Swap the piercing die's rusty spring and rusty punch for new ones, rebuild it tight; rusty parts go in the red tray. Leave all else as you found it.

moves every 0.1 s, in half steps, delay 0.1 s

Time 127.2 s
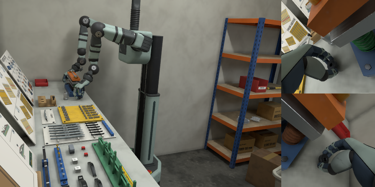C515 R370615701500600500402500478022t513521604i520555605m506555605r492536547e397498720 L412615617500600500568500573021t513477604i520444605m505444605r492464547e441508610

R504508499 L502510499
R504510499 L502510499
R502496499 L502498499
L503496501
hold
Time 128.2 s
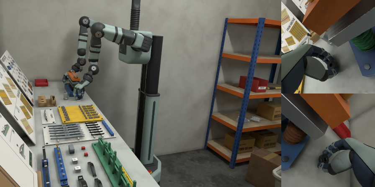C515 R370616701500600500402500478022t513521604i520555605m506555605r492536547e397498719 L412616617500600500568501573021t512478604i520444605m505444605r492464547e441509611

Rt500499500i500500499m500501500 Lt500501500i500499500m499500500
R502496499i500501500 L502496499m499499500
R502482499t500499500m500501500 L503482501i500499500m500499500
R504464499t500499500i500502500m500501500 L503464501t500501500i500499500m500499500
R506442498t500497500i500503500m500503500 L501442504t500503500i500497500m500497500
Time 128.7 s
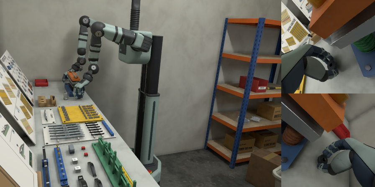C515 R370613701500600500402500478026t513519604i520556605m506557605r492536547e398495720 L412612617500600500568500573025t512480604i520442605m504443605r492464547e441506611

R509424495t500494500i500508500m500508500r500499503 L499424509500502500500t500508500i500493500m500492500r500501502
R511416485500498500500t500491500i500511500m500511500r500499504 L495422519500506500500t500510500i500490500m501489500r500501504
R516416475500494500500t500489500i500512500m500512500r500499505 L489428528500514500500t500512500i500488500m501488500r500501504
R524422461500482500500t500488500i500512500m500512500r500499505 L481432539500532500500t500512500i500488500m501488500r500501505
R528430451503472501500t500489500i500511500m500511500r500499504 L473432551502550499500t501511500i500489500m500489500r500501504
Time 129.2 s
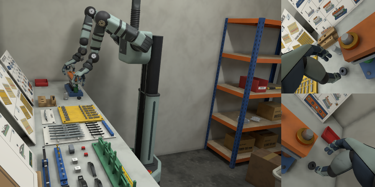C515 R373593697500600499403500475049t513508604i520569605m506570605r492534552e407480722 L410595622500600500574501568049t512491604i520430605m505430605r492465551e446492611

R530444445503468501500t500493500i500508500 L471438554500552500500r500501503e534464476
R530458445500470500500 L473448551500544500500r500501502e525476482
R524472456500478500500r500500501 L479464540500532500500e515484490
R516482470500486500500 L486476529500522500500e510490494
R509490486 L493488516500512500500e505496496
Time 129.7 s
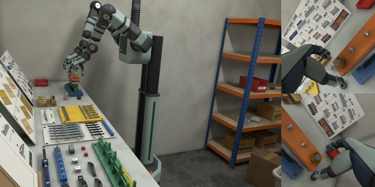C515 R380581683500600501413500451067t513499604i520579605m506579605r492534555e417469721 L402581635500600500595500533066t513500604i520422605m505421605r492466555e454482608

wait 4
R503500501
hold
R503500501
hold
hold
R503510501 L500510500502500499500
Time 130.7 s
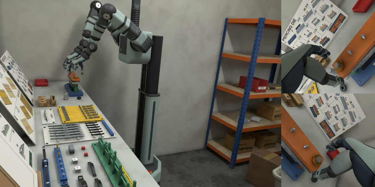C515 R380581683500600500413500451067t513499604i520579605m506579605r492534555e417469721 L402581635500600500595500531066t513500604i520422605m505421605r492466555e454482608

R500520500500498500500 L500522500
R500528500 L500530500
R500532500 L500532500
R500528500 L500526500
R503518501 L503518501
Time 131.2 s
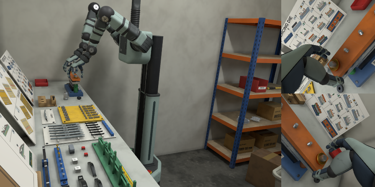C515 R380587683500600500414500450067t513499604i520579605m506579605r492534555e413473720 L401587635501600500595499531066t513500604i520422605m505421605r492466555e451486608

R504508500 L504508500
L504502500
hold
hold
Rt500502500i500497500m500498500 Lt500496500i500503500m500502500
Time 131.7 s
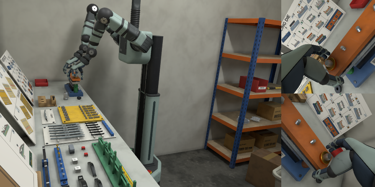C515 R380590683500600500414500450067t513499604i520579605m506579605r492534555e411475718 L401589635500600500595499531066t513500604i520422605m505421605r492466555e450488608

Rt500505500i500494500m500495500 Lt500493500i500507500m500505500
Rt500505500 Lt500493500
Rt500505500i500494500m500495500 Lt499493500i500506500m500505500
Rt500505500i500494500m500495500 Lt499494500i500506500m500505500
Rt500505500i500494500m500495500 Lt500499500i500506500m500505500
Rt500505500i500495500m500495500 Li500505500m500505500
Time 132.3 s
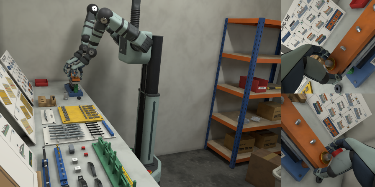C515 R380590683500600500414500450053t513506605i520571605m506572605r492534555e411475718 L401589635501600501595499531051t513492604i520430605m505428605r492466555e450488608

Rt500499500i500495500m500495500 Li499500500m500505500
Ri499500500m500495500 Lm500505500
Ri500501500m500495500 Lm500505500
Rm500495500 Lt500494500i500503500m500502499
Rt500511500i500495500m500496499r500500499 Lt501483499i500508500m500507498r500500498
Rt501523498i499489499m499491498r500500498 Lt501472496i499513499m500511497
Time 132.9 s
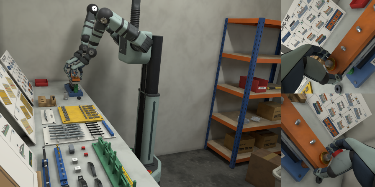C515 R380590682500600500414500450049t513505604i520568605m506565606r492534555e411475718 L401589635501600500595499531047t513493604i520432605m505434605r492466555e450488608

Rt502531494i499485497m499487495r500500497 Lt502470494i499514498m500514496r500500497
R503496501 Lt502470493i499516497m500515496
R503488501t502530494i499484497m500485495r500500498 L502488499r500500498
R502476499r500500498 L503476501t501470493r500500498
R502466499498500501500r500500498 L503466501r500500498
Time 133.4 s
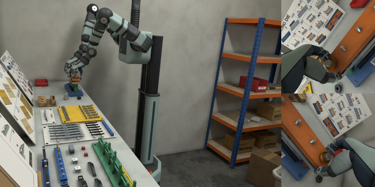C515 R380589683500600500414501450045t513508605i520566605m505565605r492534552e412475719 L401589635501600501595499531044t514490605i520433605m505434605r492466552e450488608

R504462500 L503462501
R504462500t501530493r500500498 L503462501r500500498
R502460499 L503460501
R502464499 L503464501
R504472499r500501498 L504472500r500499499
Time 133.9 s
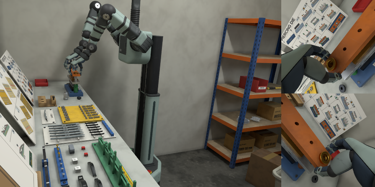C515 R380581683500600500413500450045t513508605i520566605m506564605r492534549e417469722 L401581635501600500595499531044t513491605i520433605m505434605r492466549e454482608

R504484500 L504484500
hold
hold
Rr499501499 Lr500499499
R499494498 L499494498
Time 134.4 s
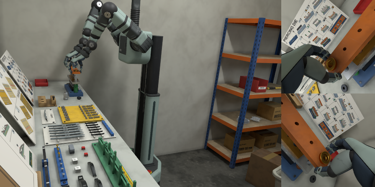C515 R380578683500600500413500450045t513508605i520566605m506564605r492535548e419467723 L401578635501600500595499531044t513491605i520433605m505434605r492465548e456480608

R481494490 L481494490
R460496479 L460496479
R439498470 L439498470
R426500464 L424500465501502502500
R424508463 L422510466
